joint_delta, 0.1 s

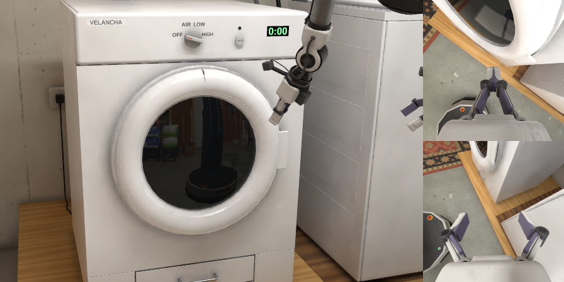R joints 102 10 93 106 -44 -3, 609 -179 867, 41 64 -65, 90 -41 16, 96. L joints 109 -12 91 60 16 167, 662 207 883, 47 21 -86, 56 -82 11, 0. Torso joints 758. Camera -724 837 1267, 91 -29 -29, -30 -95 2

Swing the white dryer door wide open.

R500500500499499500500 L473455429588473521500
